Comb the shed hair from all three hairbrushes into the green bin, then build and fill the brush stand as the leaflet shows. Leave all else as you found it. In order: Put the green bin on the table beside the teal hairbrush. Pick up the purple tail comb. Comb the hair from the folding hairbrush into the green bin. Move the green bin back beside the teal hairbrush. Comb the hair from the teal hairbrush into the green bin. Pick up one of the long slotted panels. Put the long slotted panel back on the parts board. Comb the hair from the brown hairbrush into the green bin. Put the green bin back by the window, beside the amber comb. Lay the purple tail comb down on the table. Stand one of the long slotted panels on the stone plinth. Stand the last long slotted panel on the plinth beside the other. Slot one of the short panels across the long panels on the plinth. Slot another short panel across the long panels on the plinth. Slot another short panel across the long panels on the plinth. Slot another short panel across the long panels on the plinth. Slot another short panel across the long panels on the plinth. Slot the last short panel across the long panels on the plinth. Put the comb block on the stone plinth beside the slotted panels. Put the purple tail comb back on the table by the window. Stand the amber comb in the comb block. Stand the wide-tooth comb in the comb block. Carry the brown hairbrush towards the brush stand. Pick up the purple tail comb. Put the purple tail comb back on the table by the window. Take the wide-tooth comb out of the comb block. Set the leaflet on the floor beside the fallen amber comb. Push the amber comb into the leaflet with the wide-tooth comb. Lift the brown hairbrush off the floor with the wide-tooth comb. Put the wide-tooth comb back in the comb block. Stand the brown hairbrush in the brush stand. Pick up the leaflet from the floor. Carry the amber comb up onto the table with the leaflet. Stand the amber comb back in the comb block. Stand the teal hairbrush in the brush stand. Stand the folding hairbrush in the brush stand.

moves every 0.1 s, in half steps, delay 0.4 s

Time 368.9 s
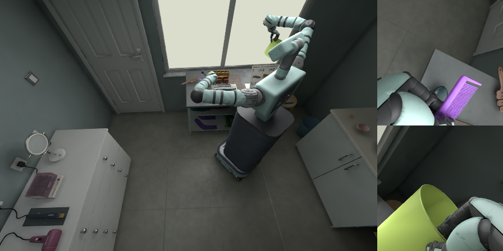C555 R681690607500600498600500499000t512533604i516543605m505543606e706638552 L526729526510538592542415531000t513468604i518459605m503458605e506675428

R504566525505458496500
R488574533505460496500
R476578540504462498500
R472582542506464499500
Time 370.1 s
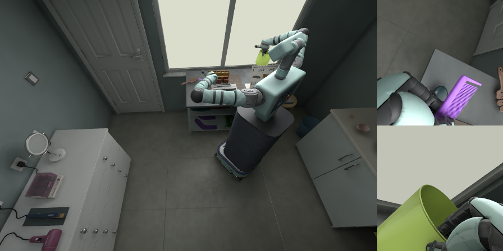C555 R680736627507599508563489577000t512533604i516543605m505543606e706655559 L526729526510538592542415531000t513468604i518459605m503458605e506675428

R482574529506474499500e457562518
R486568519506482499500e462560512
R490560510503490500500
R498548503
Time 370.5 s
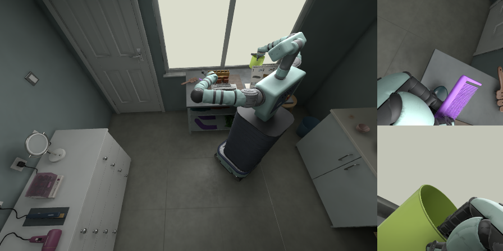C555 R674755637506599513539486591000t512533604i516543605m505543606e698667565 L526729526510538592542415531000t513468604i518459605m503458605e506675428

R498540499
R498528499
R500518497
R500510497
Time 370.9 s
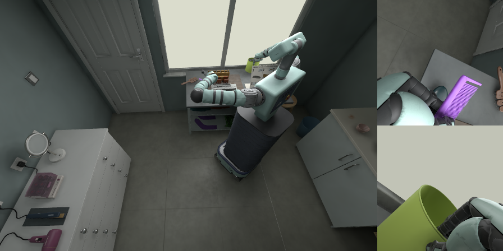C555 R670771642505599515526485595000t512533604i516543605m505543606e690679568 L526728526510538592542415531000t513468604i518459605m503458605e506674428

R500504497
hold
hold
R501498498t501510497i501492497m499495498
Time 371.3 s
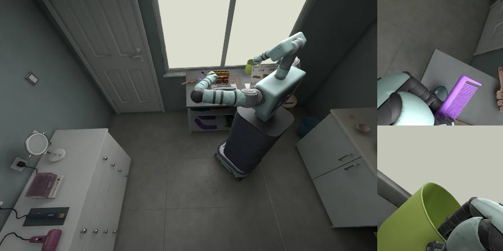C555 R670779642505599515526484595000t512533604i516543605m505543606e688686568 L526729526510538592542415531000t513468604i518459605m503458605e506675428

Rt500499500i500499500m500499500
Ri500501500m500501500
Rt500499500i499502500m500502500
Rt500499499i499502499m501503499
Rt500498500i499503500m501503500
Rt500491500i500510500m501510500
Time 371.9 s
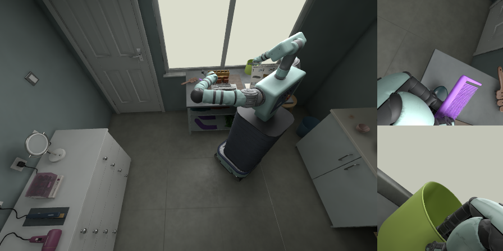C555 R670779643505599516526484595000t512531605i516543606m504543606e687687568 L526729526510538592542415531000t513468604i518459605m503458605e506675428

Rt501486500i500515500m500510500
Rt501489500i501513500m500510499
Rt501495500i502508500m499508500
hold
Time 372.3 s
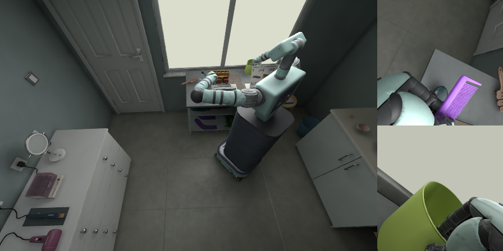C555 R670780643505599515526484595004t512529604i515546605m505546605e687687568 L526729526510538592542415531000t513468604i518459605m503458605e506675428

Rm499502500
Rm499501500
hold
hold
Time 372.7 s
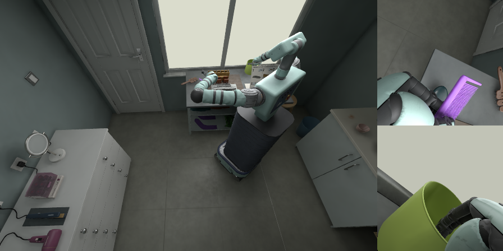C555 R670780643505599515526484595029t513518604i516559605m505558605e687687568 L526729526510538592542415531000t513468604i518459605m503458605e506675428

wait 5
R501492496
R499486494
R499476494
R498462493
R494446491
R493428492500500503500
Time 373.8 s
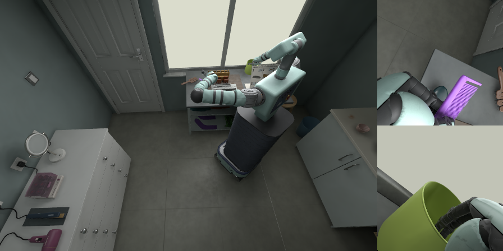C555 R670779642505599515526484595030t513518604i517560605m504561605e687686568 L526729526510538592542415531000t513468604i518459605m503458605e506675428

R489414495499504504500
R482404497495506506500
R476398500494508508500
R472396502495510511500
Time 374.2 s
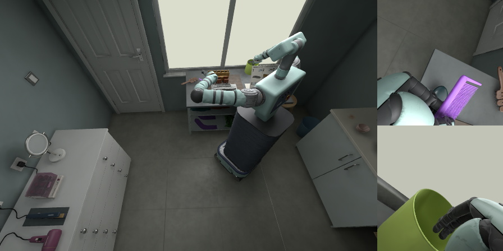C555 R670772642505599516526483595030t513518604i517560605m504561605e690680568 L526729526510538592542415531000t513468604i518459605m503458605e506675428

R470402503495510511500
R472412502495510511500
R477428501494508508500
R484448501496504505500
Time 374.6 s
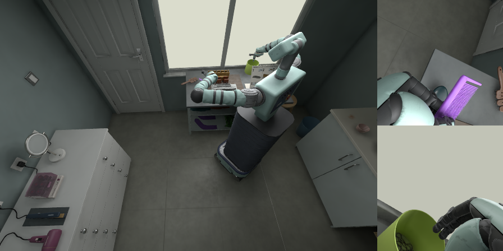C555 R666752641501599514531486594030t513518604i517560605m504561605e695666566 L526729526510538592542415531000t513468604i518459605m503458605e506675428

R491470499498502503500
R498486499
hold
hold
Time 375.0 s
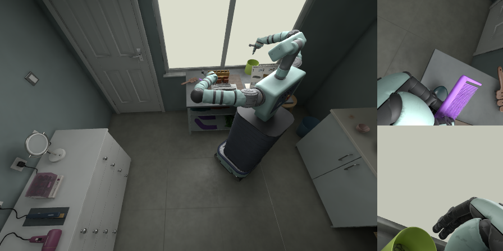C555 R660734642494599510538493592030t513518604i517560605m504561605e696658564 L526729526510538592542415531000t513468604i518459605m503458605e506675428

hold
hold
hold
hold
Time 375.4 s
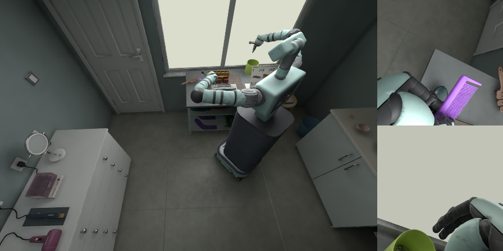C555 R659730643493599509539495592030t513518604i517560605m504561605e696657564 L526729526510538592542415531000t513468604i518459605m503458605e506675428

hold
B500501498
B500507492
R501496496 B501514484
B501522475
B502529466
B503536458
B503542451
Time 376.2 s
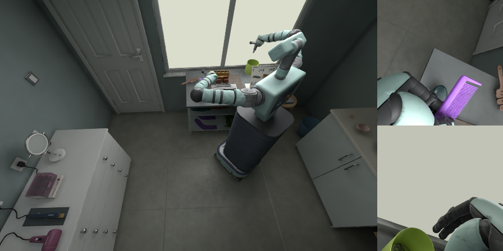C555 R661731642493599509541495591030t513518604i517560605m504561605e697657562 L527728527512538592543415530000t513468604i518459605m503458605e505675429

B504548445
B505553438
B505558432
B506562428
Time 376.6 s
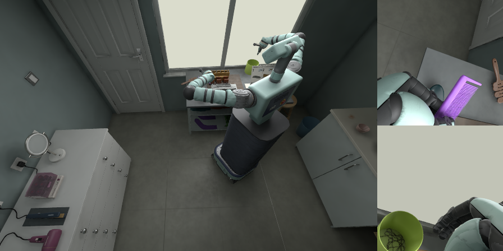C555 R670730629494599510550494586030t513518604i517560605m504561605e697656549 L524729531522538590545415525000t513468604i518459605m503458605e493675434

B507565425
R496496499 B507567422
B507568420
L498498500 B508569419
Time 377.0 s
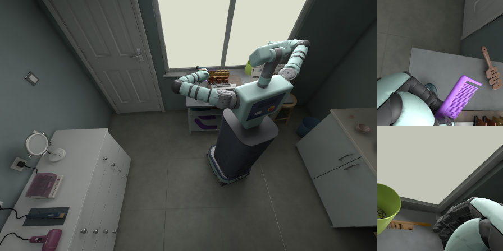C555 R684730606496599511566495575030t513518604i517560605m504561605e695657524 L521729538539538584550415516000t513468604i518459605m503458605e473675449

B508569419
B507568420
B507567422
B507564426
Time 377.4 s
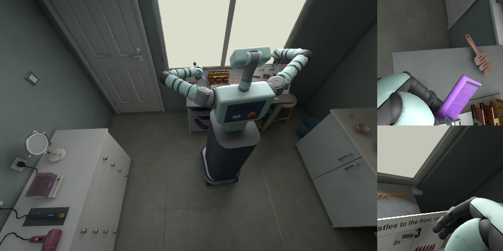C555 R693730575499599512582494557030t513518604i517560605m504561605e685657493 L519729548558538572552415504000t513468604i518459605m503458605e452675473

B506560430
B505557434
B504552440
B504546446
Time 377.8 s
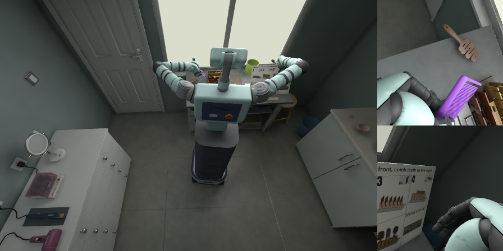C555 R696730543502599512593494535030t513518604i517560605m504561605e667657465 L520729558574538556551415491000t513468604i518459605m503458605e437675502

B504540453
B503534461
B502527469
B501519477
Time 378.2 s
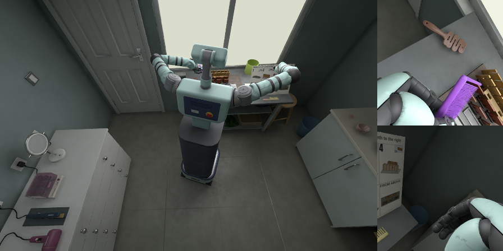C555 R691730517504599511598494516030t513518604i517560605m504561605e648657445 L522729567583538541548414481000t513468604i518459605m503458605e430675528

B500512486
B500505494
hold
hold
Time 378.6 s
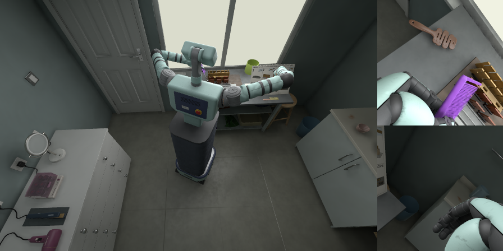C555 R687730503505599510600494505030t513518604i517560605m504561605e634657435 L524729571587538531546414476000t513468604i518459605m503458605e428675545

hold
hold
hold
hold
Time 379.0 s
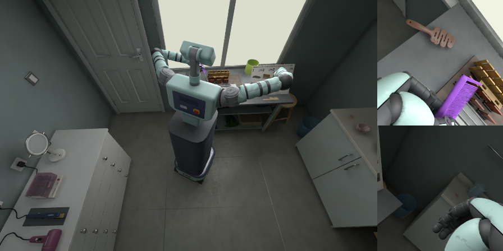C555 R687730500505599511600494503030t513518604i517560605m504561605e631657433 L525729571588538529545415475000t513468604i518459605m503458605e428675548

hold
hold
hold
L496502497505504502500
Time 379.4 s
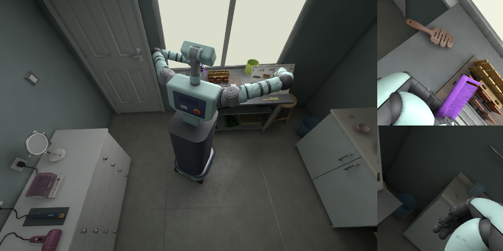C555 R687730500505599510600494503030t513518604i517560605m504561605e631657433 L525729571588538529546415475000t513468604i518459605m503458605e428675548

L491508496513508502500
L484516493523514504500
L480522493532520505500
L476528493541526507500
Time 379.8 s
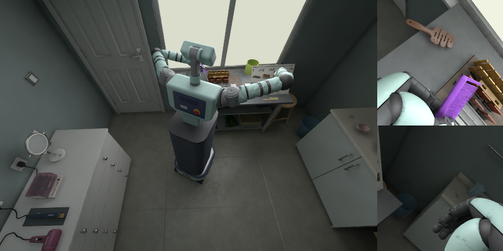C555 R687730500505599511600495503030t513518604i517560605m504561605e631657433 L525729571588538529546415474000t513468604i518459605m503458605e428675548

L474532489543528508500
L475534489545528507500
L475532489545528507500
L474532489545528507500
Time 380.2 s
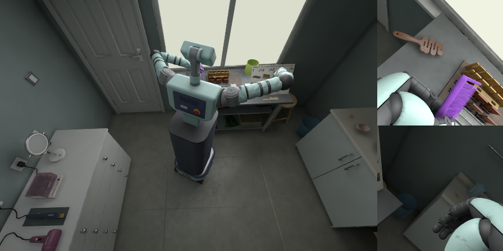C555 R687730500505599511600495503030t513518604i517560605m504561605e631657433 L522733570590536525544424453000t513468604i518459605m503458605e425678547

L476532490545528507500
L476532490545530507500
L476532490545530507500t503488496m500504499
L475530489545528507500
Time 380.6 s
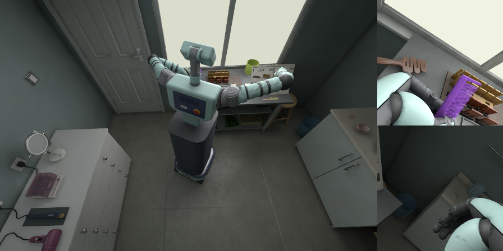C555 R687730500505599511600495503030t513518604i517560605m504561605e631657433 L517741568592535517534448422000t513468604i518459605m503458605e419686544

L475530489545528507500
L476532490545528507500
L476532490545530507500
L476530490545530507500
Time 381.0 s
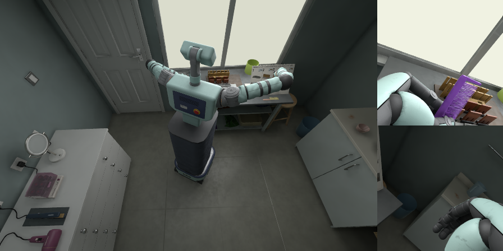C555 R687730500505599511600494503030t513518604i517560605m504561605e631657433 L513749566593536508517480403000t513468604i518458605m503458606e414692539

L475530489545528507500
L477530488545528507500
L478530489543530508500t500489496m501503498
L478532489543530508500
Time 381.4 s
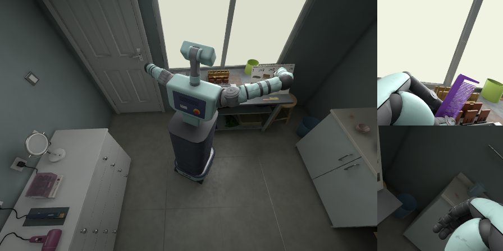C555 R687730500505599511600494503030t513518604i517560605m504561605e631657433 L507756563591540501495514401000t513469604i518458605m503458606e410697535

L480530488543528508500
L483528491542526509500
L487528493540526510500
L494524497536524512500
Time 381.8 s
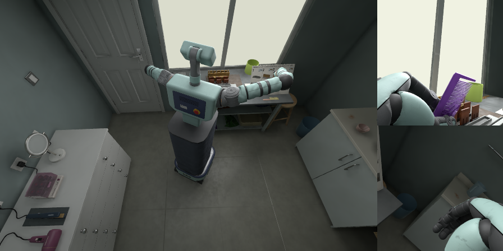C555 R687730500505599511600494503030t513518604i517560605m504561605e631657433 L502764561589546496473545415000t514468604i518458605m503458606e410701534

L498522501532520512500
L501522502530518513500
L501522502530518513500
L502522503532518512500
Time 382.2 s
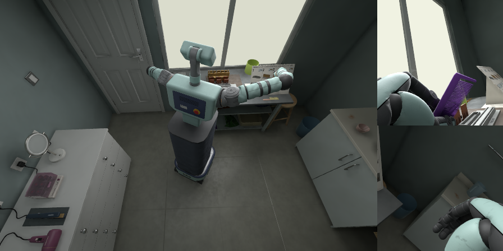C555 R687730500505599510600494503030t513518604i517560605m504561605e631657433 L499771560584554494454565440000t514468604i518458605m504458606e413704535

L502522503530518513500
L503520501530518513500
L501520502530516513500t499489496m500504498e526500513
L501522502530516513500
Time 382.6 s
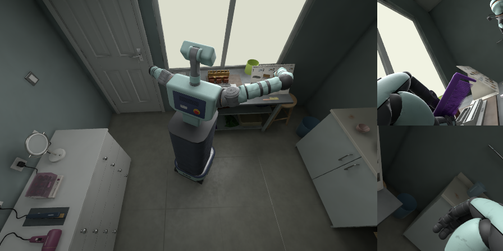C555 R687730500505599510600494503030t513518604i517560605m504561605e631657433 L499777560578563497441572464000t514468604i518458605m504458606e417706537

L503522501530518513500
L503520501529516511500
L501516502525514509500
L500512500518510508500
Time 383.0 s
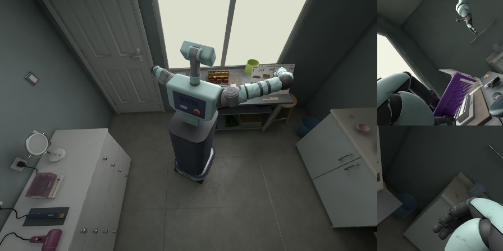C555 R687730500505599510600494503030t513518604i517560605m504561605e631657433 L500783561572570502431571490000t514468604i518458605m503458606e422707539

L500508500510508506500
L499502498505504504500
hold
hold
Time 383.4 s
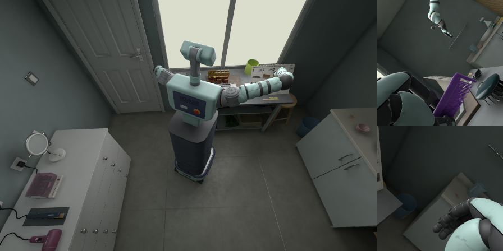C555 R687730500505599510600494503030t513518604i517560605m504561605e631657433 L500787562567574508426566510000t514468604i518458605m503458606e426708540

hold
hold
hold
L498498501
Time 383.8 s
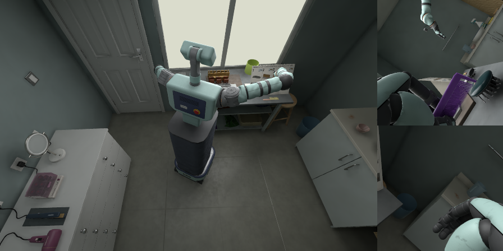C555 R687730500505599510600494503030t513518604i517560605m504561605e631657433 L500789562565575510424563516000t514468604i518458605m503458606e427707541

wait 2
Lt498489496
hold
L499500498502500499500
L499508498
L501522497504500500500
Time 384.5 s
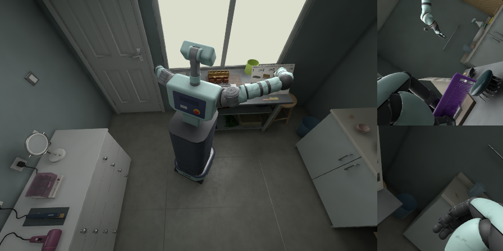C555 R687730500505599510600494503030t513518604i517560605m504561605e631657433 L500789562565575510424563516000t514468604i518458605m503458606e427707541

L501536497508500502500
L501542497508498502500
L501540497507498501500
L501534497505500502500
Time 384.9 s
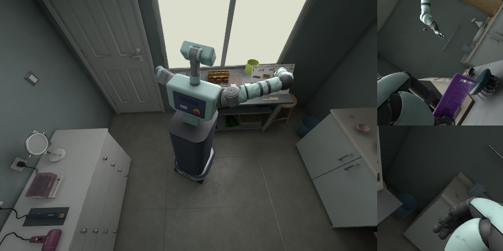C555 R687730500505599511600494503030t513518604i517560605m504561605e631657433 L500790562565575510424563517000t513468604i518458605m503458606e428709540

L501526497
L499518498
L497510499
L499506498
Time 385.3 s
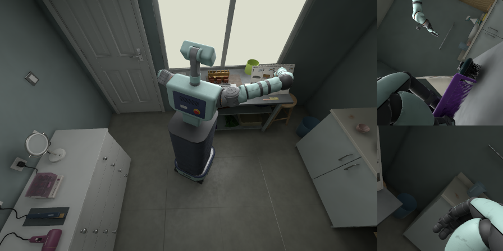C555 R687730500505599510600494503030t513518604i517560605m504561605e631657433 L501800562565575515424562520000t513468604i518458605m503458606e432716537

hold
hold
hold
Lt499495499i500504499m500503499
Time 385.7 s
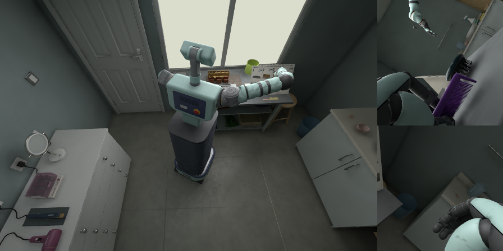C555 R687730500505599511600494503030t513518604i517560605m504561605e631657433 L501804562564575515424561521000t513468604i518458605m503458606e435721535

Lt500501500i500500501m500501500
Li500499500m500499500
Lt500502500i499499500m500499499
Lt500503500i499499500m500498499
Lt500505500i500498500m500498499
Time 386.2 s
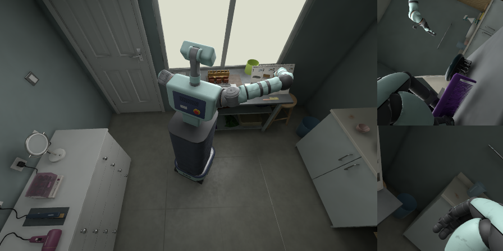C555 R687730500505599511600494503030t513518604i517560605m504561605e631657433 L501804562564575515424561520000t512467604i518458606m503457606e435721535

Lt500513501i500488499m500488500
Lt500516502i500487499m501490500
Lt500518502i500492499m501493500
Lt500519503i500499500m500499500
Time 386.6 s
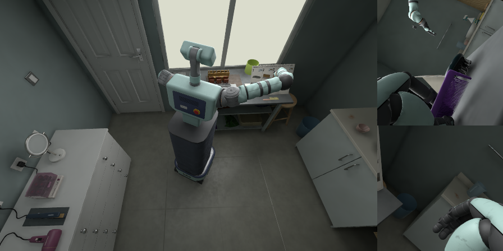C555 R687730500505599510600494503030t513518604i517560605m504561605e631657433 L501804562564575515423561520000t513467603i517455606m503455606e435721535

Lt501520503
Lt501521503
Lt501522503
Lt501524503
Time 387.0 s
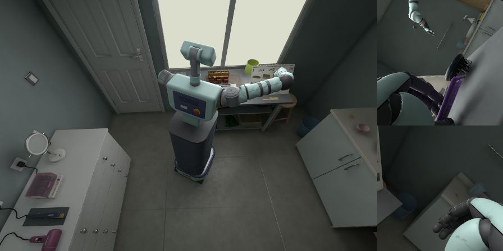C555 R687730500505599511600495503030t513518604i517560605m504561605e631657433 L501804562564575515424561521012t512470602i518444605m503445606e435721535

Lt502525503
Lt502527503
L491504500t502528502
L488502500t502529502
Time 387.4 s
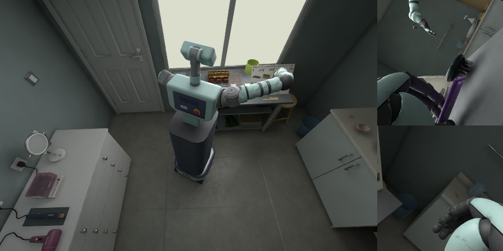C555 R687730500505599511600495503030t513518604i517560605m504561605e631657433 L502804562564575515424561521014t512472602i518445605m503445606e435721535

L486498499t502529501
L480492497t503529501
L475484496t503527500
L468474492
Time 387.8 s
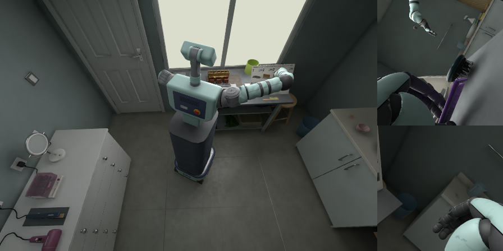C555 R687730500505599511600495503030t513518604i517560605m504561605e631657433 L501803562564575515424561521016t512474603i518445605m503445606e435721536

L470472491t503517499
L476472493t502506499
L484478495t499484501
Lt498477501
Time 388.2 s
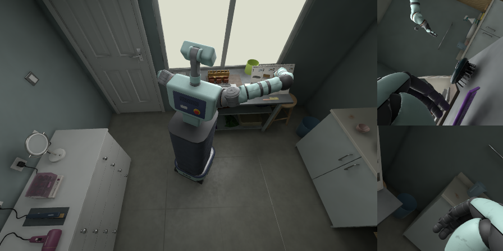C555 R687730500505599511600495503030t513518604i517560605m504561605e631657433 L497800561564575516423561520033t513491605i518445605m503445606e431717537

Lt498478500
Lt499486499
hold
R493496504500498500500t500502500i500498500m500498500 L497492502499500498500
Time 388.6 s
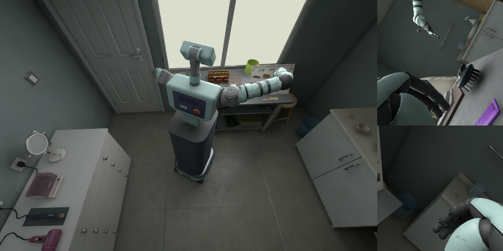C555 R687730500505599510600494503030t513518604i517560605m504561605e631657433 L493795561564575515423561520036t514494605i518445605m503445606e425712538

R485496515499494498500t500506499i500497499m500498499 L493482513496500497500
R475494532499488498500t500502500i500498500m500498500 L490468528494500497500
R460494552497482499500t500504500i500498500m500498500 L486454544488500495500
R449494569496478497500t501510498i500494499m500496499 L484442554486500492500
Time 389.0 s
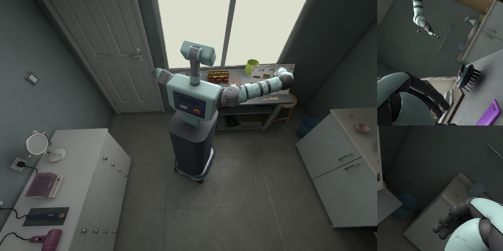C555 R687730500505599510600494504030t513518604i517560605m504561605e631657433 L493795561564575515424561520019t513477605i518445605m503445606e425712538

R440494581496474497500t499500500i501500500m500499500 L484440557483498491500
R437492585495470498500t500506498i500496499m500497499 L486450549486498492500
R436490586494470497500t499495501i500502501m500500501 L491464533492500493500
R439492580496472497500 L495478516496500497500
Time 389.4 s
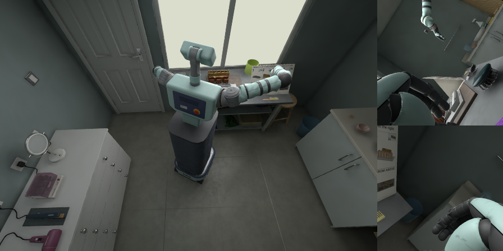C555 R680730509505599509599494514023t513522604i517557605m504558605e631656437 L491787568566574510425565516018t513476605i518445605m503445606e425708539

R444492572499476498500 L498490505
R458494556499480498500
R470496537499486498500
R484496520499492498500
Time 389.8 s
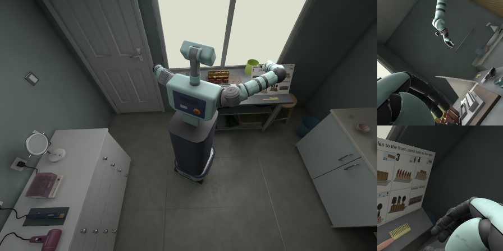C555 R667729529506600506593493536018t513525604i517555605m504556605e628656448 L489778577570571504429570510018t513476605i518445605m503445606e425705541

R492496507
hold
hold
hold
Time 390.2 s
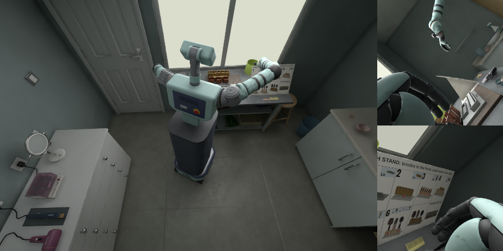C555 R658728540506600505588492548022t512522604i517557605m504557606e624657457 L488778578570571504429569509018t513476605i518445605m503445606e425705541

R501498497
L499496498
B500496505
B500490513
L503496496500500500500 B500482522
B500475531
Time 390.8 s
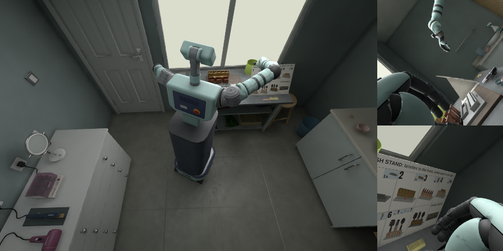C555 R658728541506600505587492548022t512522604i517557605m504557606e624658458 L488778578570571504429569510018t513476605i518445605m503445606e425705541

B500468540
B501461548
B501455556
B501450562
